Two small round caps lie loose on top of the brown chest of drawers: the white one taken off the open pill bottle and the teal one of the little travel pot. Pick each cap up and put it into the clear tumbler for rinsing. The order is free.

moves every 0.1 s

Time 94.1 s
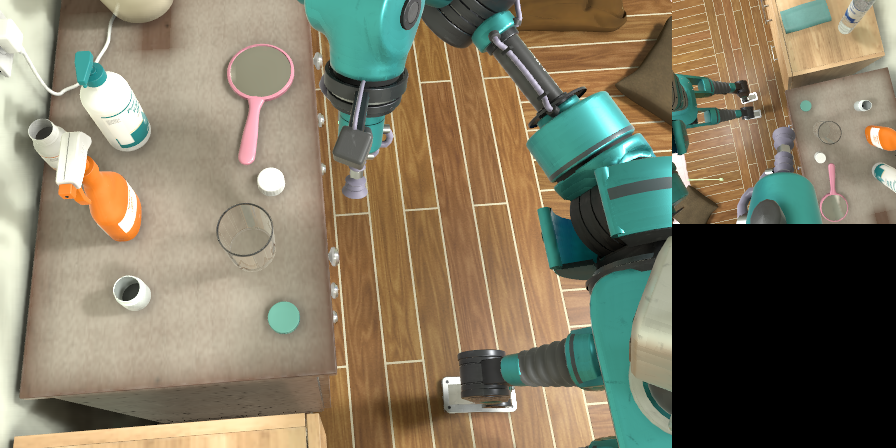C569 R505635309494587452401490494040e538642374

hold
R496503505501502501500
R491509513503506503500
R486515521505510506500
R481520526507513508500
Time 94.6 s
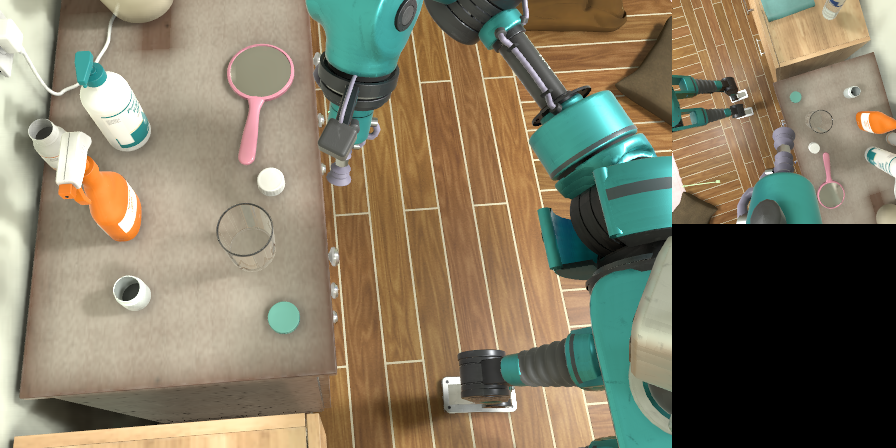C569 R500640316483589458401484504040e541643377

R479523528507514508500
R480525529506515509500
R481527528506515510500
R481528527505515511500
R481529526504514511500
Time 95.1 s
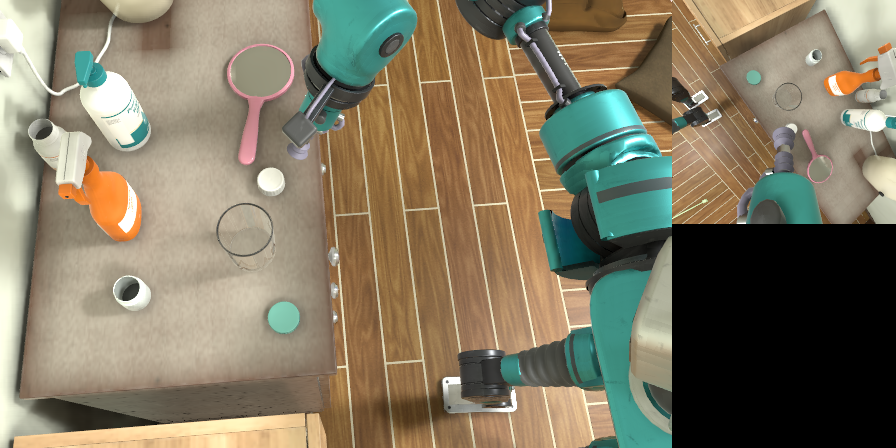C569 R488655332457587476411464529040e552649383

R482531526504514510500
R483533525502514504500
R484536523500513495500
R485536521500512489500
R486536518500511485500
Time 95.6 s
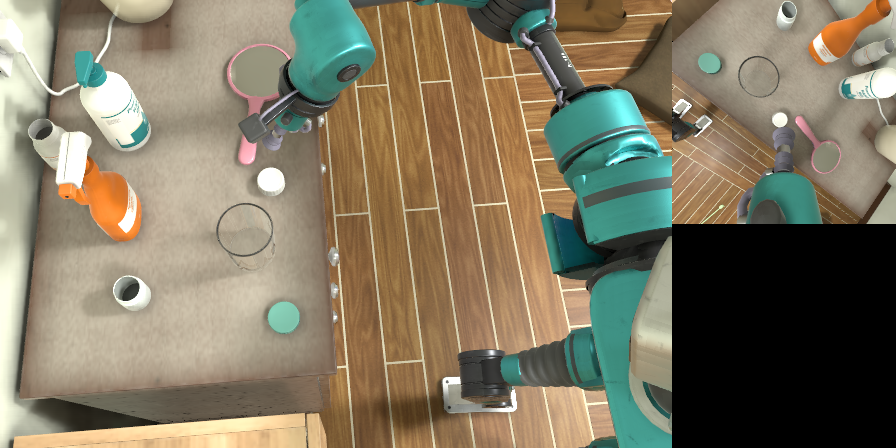C569 R479674344458590489419468549040e556653385

R489536515500510484500
R490536514500510484500e482503493
R492537512501511484500e481502492
R493538509502511484500
R495537507502511486500
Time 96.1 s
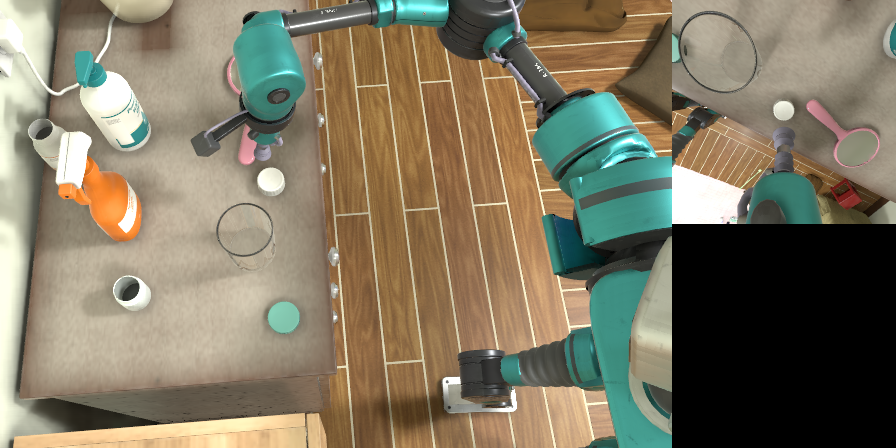C569 R474695351487599496424492565040e546656380

R497534505502510488500
R499526502502507490500
R500516500502505493500
R500508500
hold
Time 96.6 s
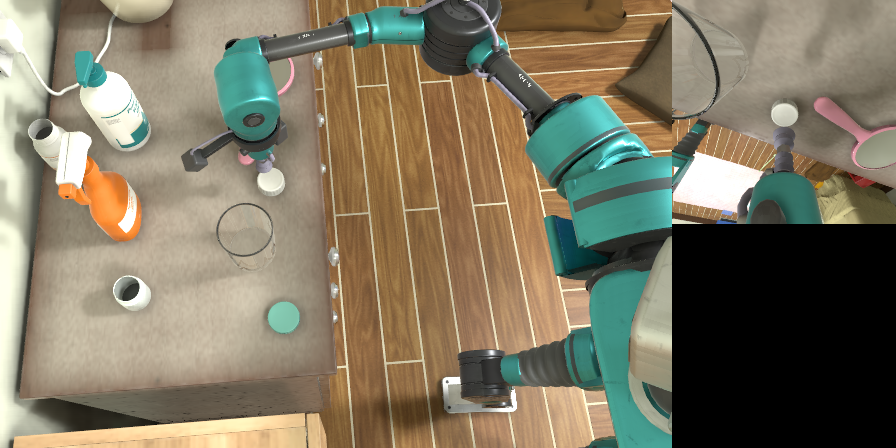C569 R474706352500600500431500572040e539659377

R500500500500500500500
hold
R500500500500500500460
R500506500
R500515500
R500521501
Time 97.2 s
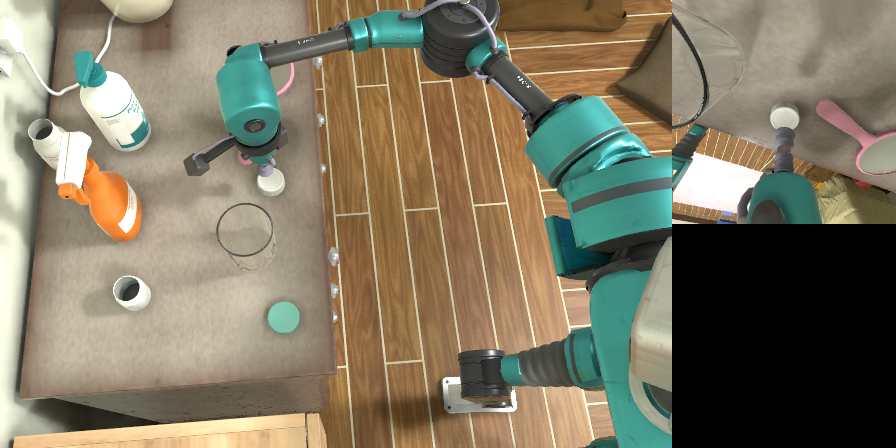C569 R474710352500600500431500572000e539660377

R500521501
R500519500
R500516500
R500511500
R500507500
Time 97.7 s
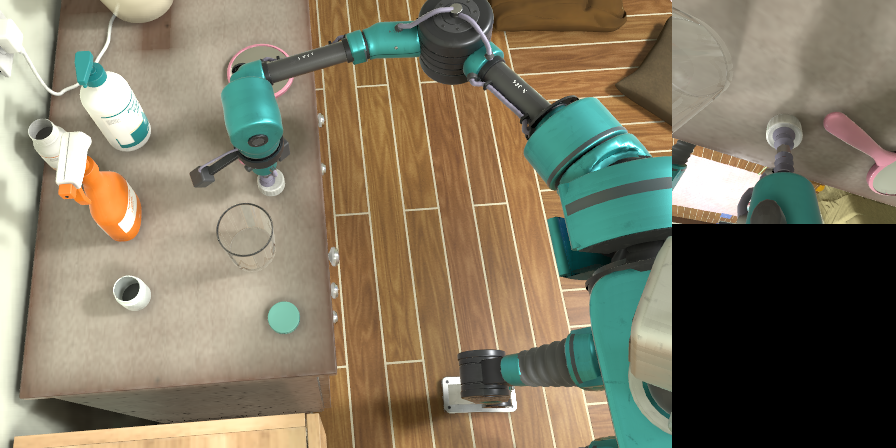C569 R474718352500600500431500572000e539663376

R500504500
hold
hold
R500490500
R500477500
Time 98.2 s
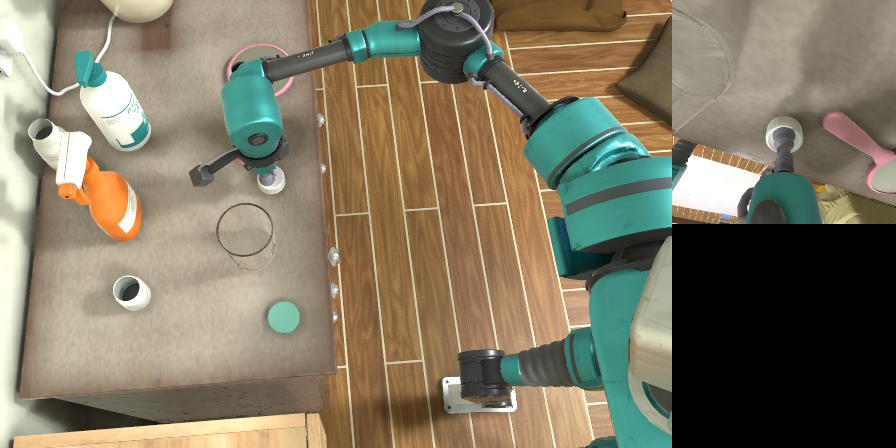C569 R474716352500600500431500572000e539663376

R500464497
R498456493
R495456484
R493461474e484485489
R491471464
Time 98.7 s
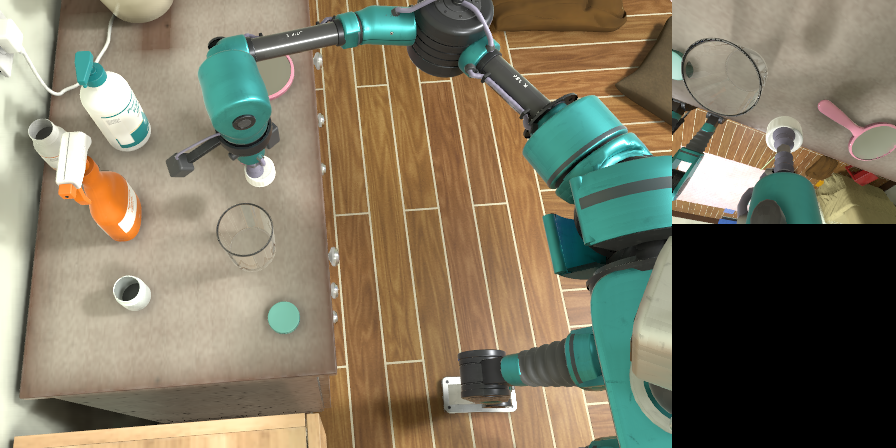C569 R471694343499600500431500572000e536656374

R489482458
R489493458
R491499463
R493502474
R496502484
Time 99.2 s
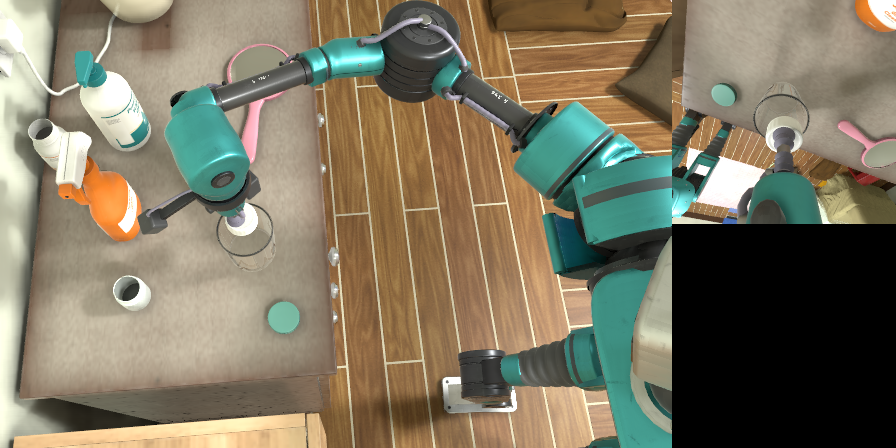C569 R467691324500600500431500572000e524654364

R498502492
hold
hold
hold
R500515500
R500530500
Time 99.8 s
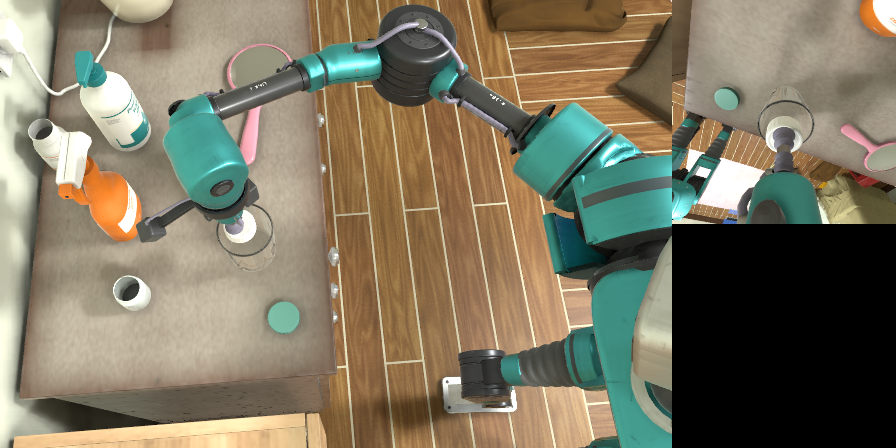C569 R466694323500600500431500572000e523656363

R500537501
R500538500
R500534500
R500527500
R501518500
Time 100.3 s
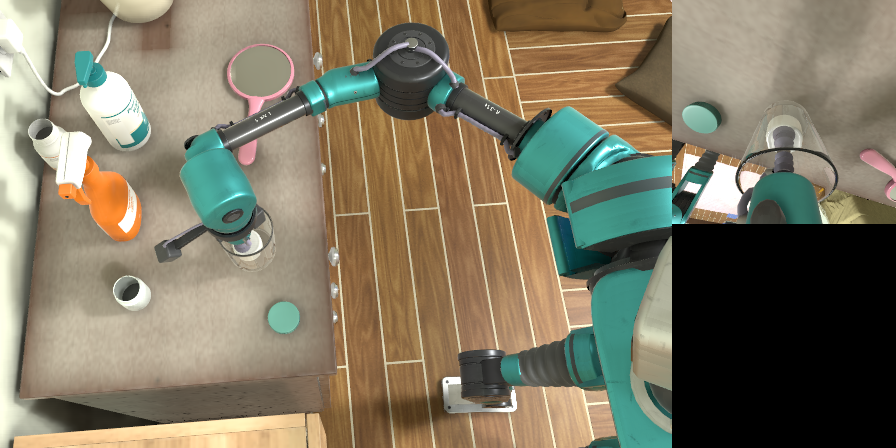C569 R466713323500600500431500572000e524663363

R501511500
R500505500
hold
hold
R500499500500500500530
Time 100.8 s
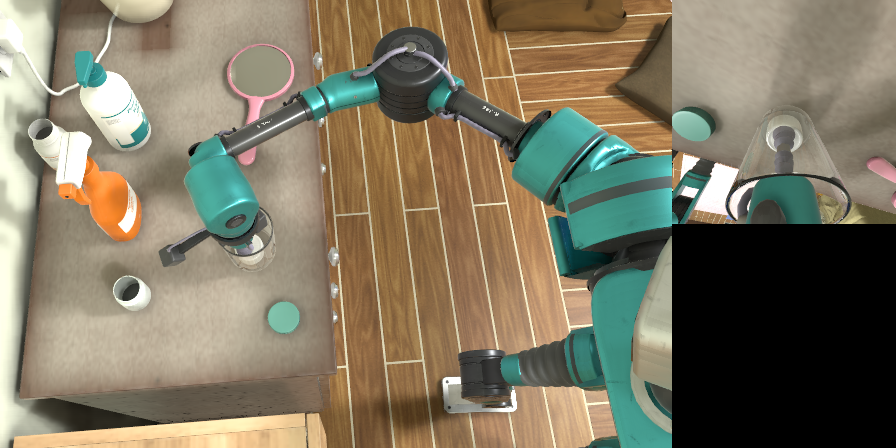C569 R467716323500600500431500572000e524665363

hold
R500499500
hold
hold
hold
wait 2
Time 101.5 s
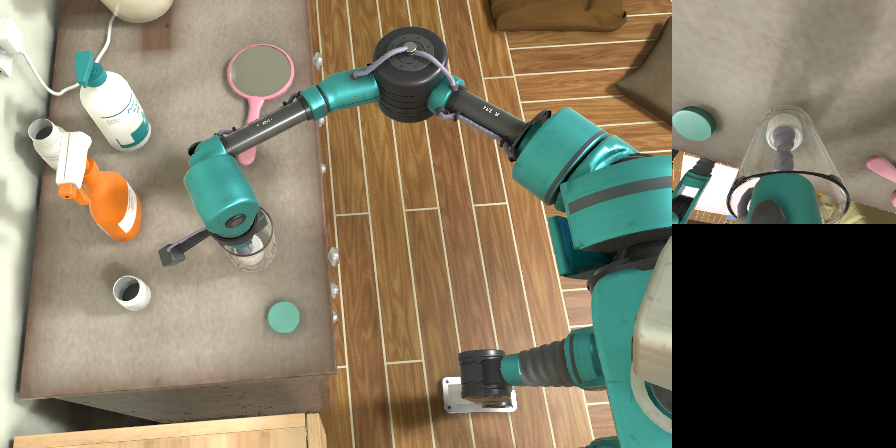C569 R467716323500600500431500572040e524664363

R500487500
R500474500
R500463499e498481501
R502457496
R508459487
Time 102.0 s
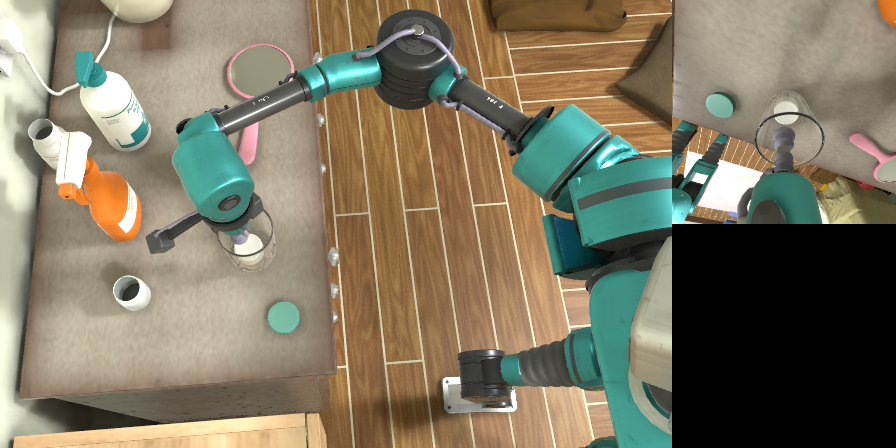C569 R467698321499600500431500572040e524658363

R513467476
R518481467
R521495462
R520511463500500499500
R518524467
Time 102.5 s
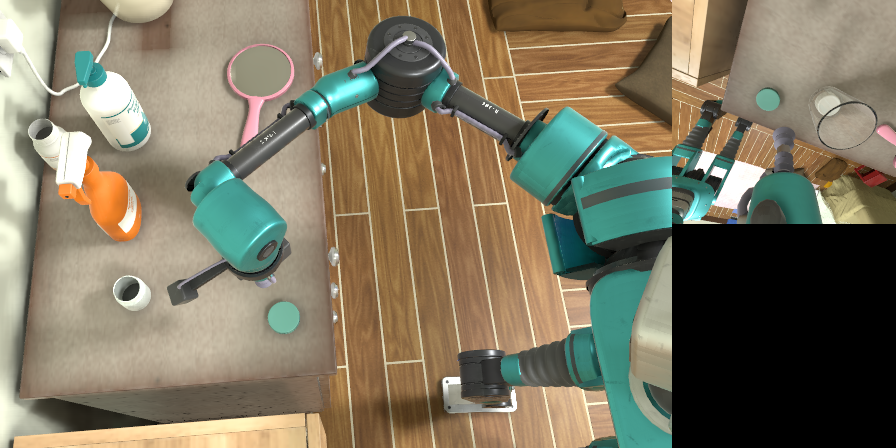C569 R478695303500600500431500572040e520655359

R512530478
R507531488
R504524494
R501515497
R500507499
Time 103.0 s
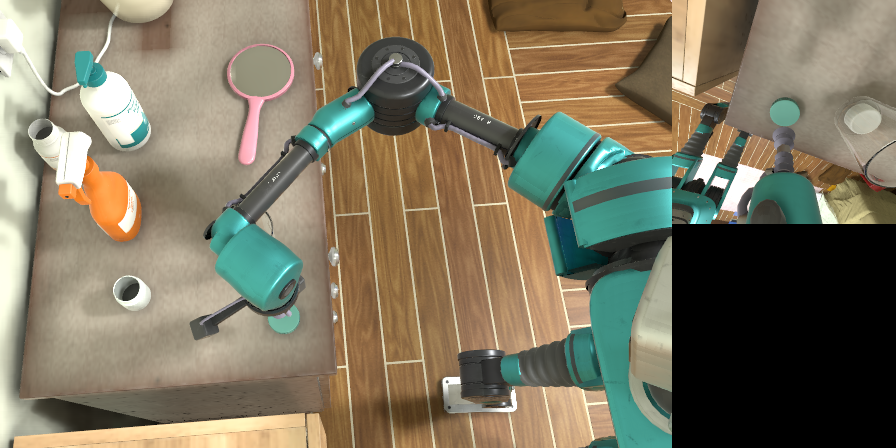C569 R481707297500600500431500572040e519661356

hold
hold
R500510501500500500460
R499520500
R499523500
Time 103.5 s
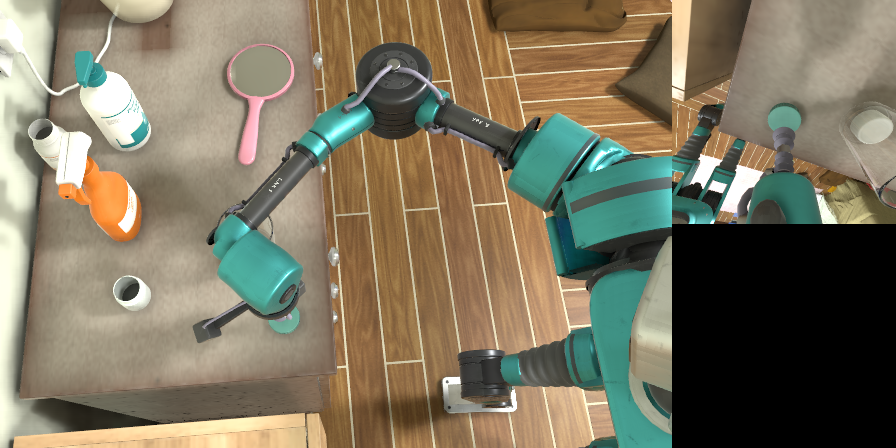C569 R481713297500600500431500572000e519664356

R500522500
R500518500
R500514500
R500510500
R500506500
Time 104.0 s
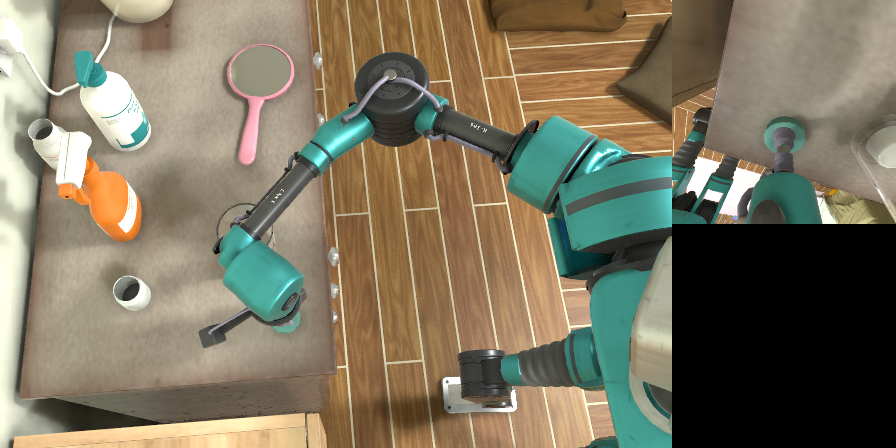C569 R481721297500600500431500572000e519668356

R500504500
hold
hold
R500493500
R500480500
R499465502e500481504
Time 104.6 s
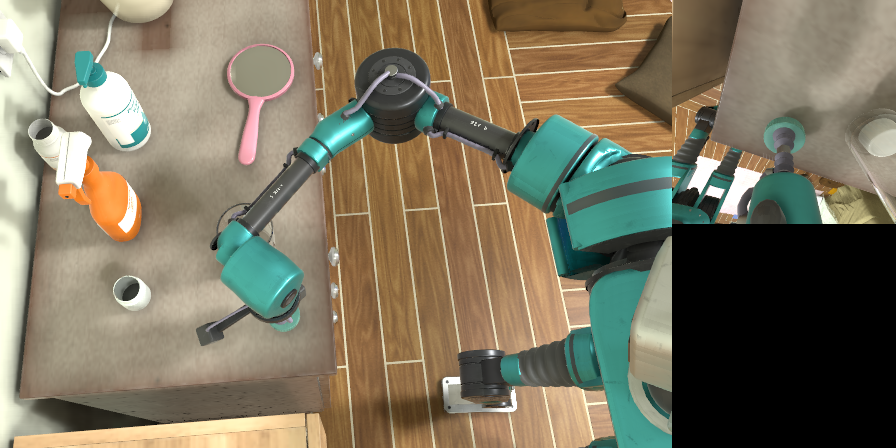C569 R481715298500600500431500572000e519666356

R497456506
R493455514
R489460522
R484471532
R481482538
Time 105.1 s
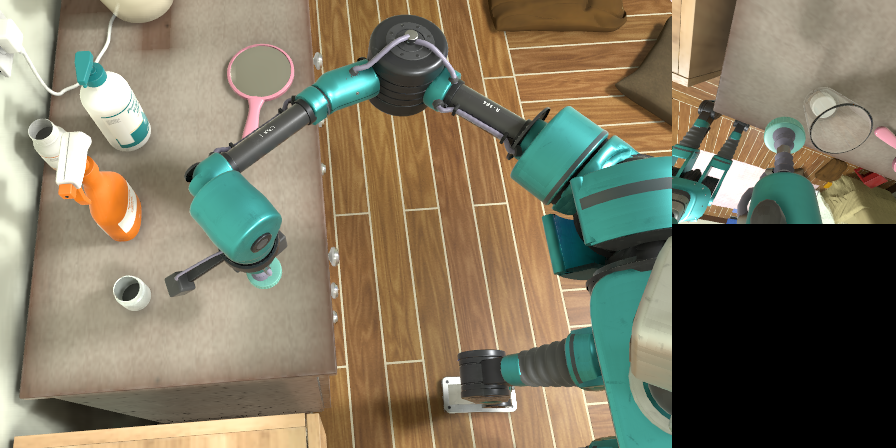C569 R474694310500600500431501572000e521656360

R481492538
R483499533
R487502524
R493503515
R497502507
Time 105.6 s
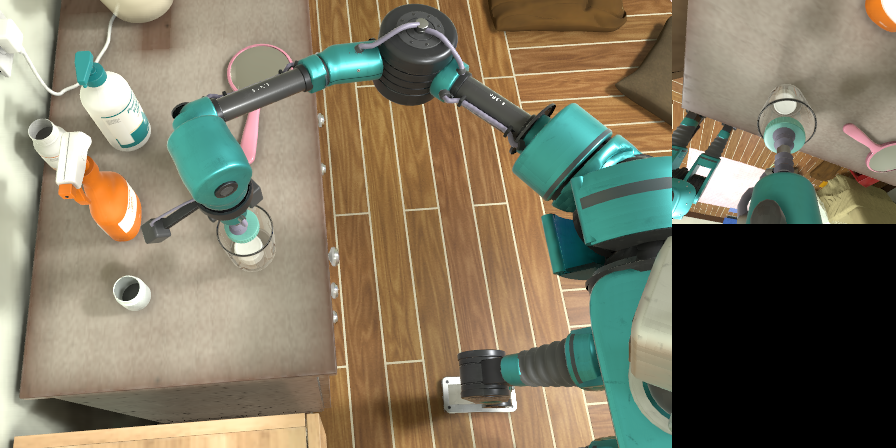C569 R467694323500600500431500572000e524656364

hold
hold
hold
R500500500
R500506499
R499517498
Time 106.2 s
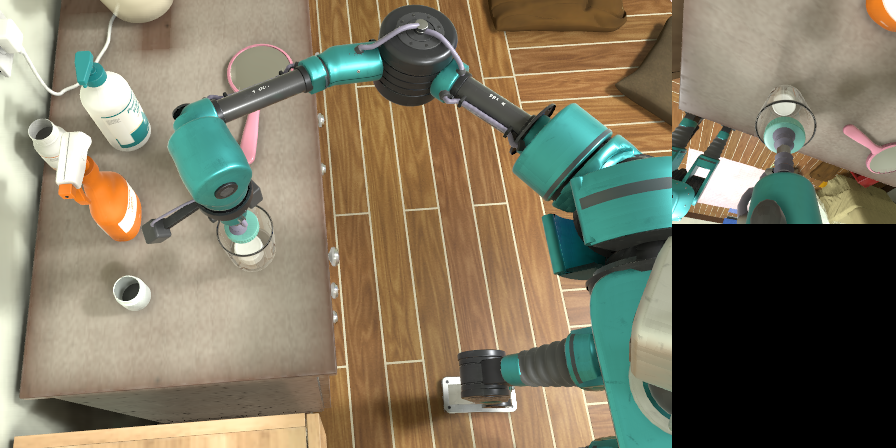C569 R467696323500600500431500572000e524656364

R499526498
R499531499
R500529500
R500524500
R500518500
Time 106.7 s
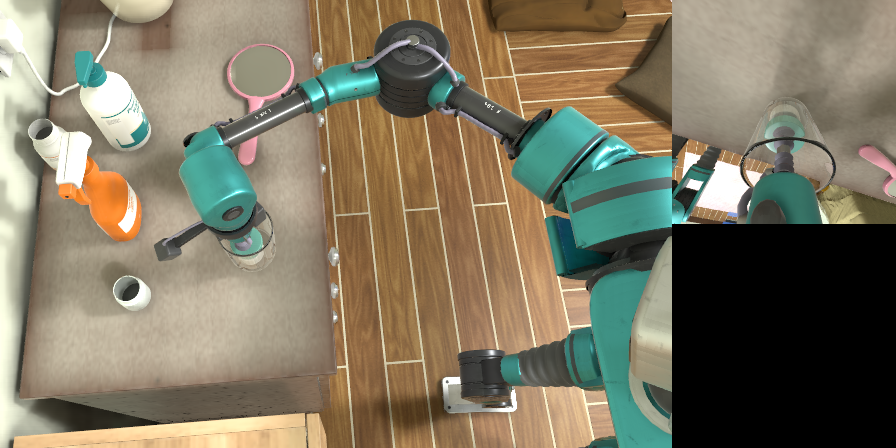C569 R467711323500600500431500572000e524662363

R500511500
R500506500
hold
hold
hold
R500499500500500500530
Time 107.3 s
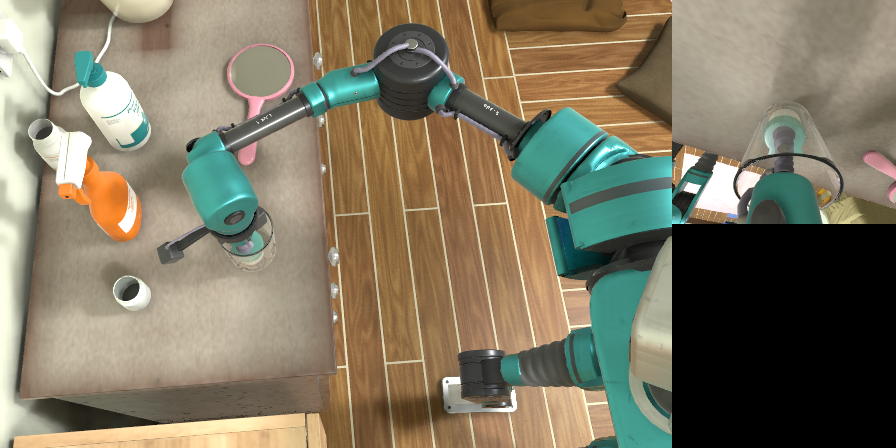C569 R467713323500600500431500572000e524663363

R500497500
R500491500
R500482500
R501471500500500502500
R501462500501500504500e502481504
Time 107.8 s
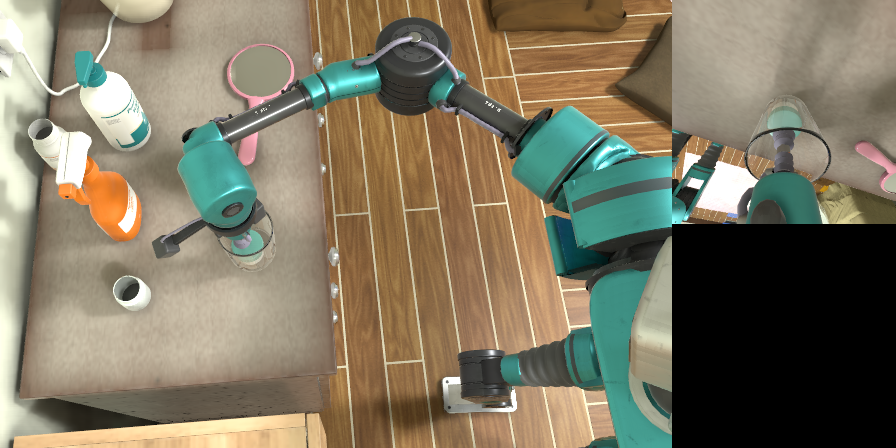C569 R467705323499600500431499572040e524660364

R502457500501500510500
R505455499501500515500
R510455499502500517500
R513457499502500518500
R517460499502500518500
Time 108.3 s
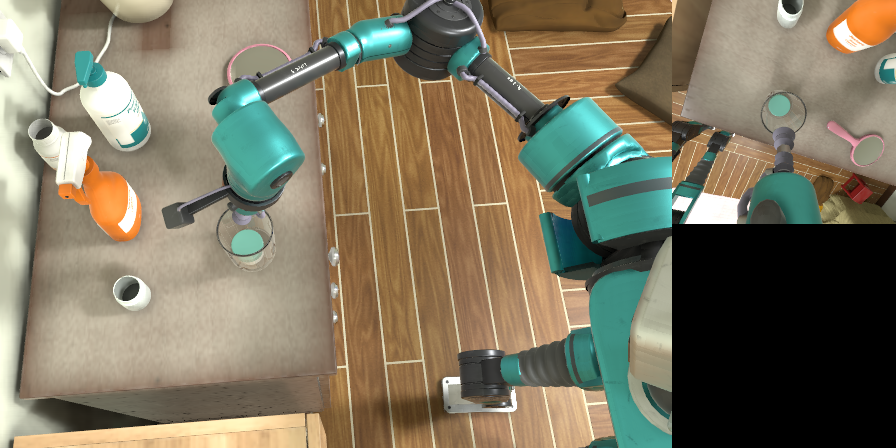C569 R471680322471596503434478572040e532651371

R520463499501500517500
R518471498501500514500
R514480498501500509500
R507490499501500505500
hold
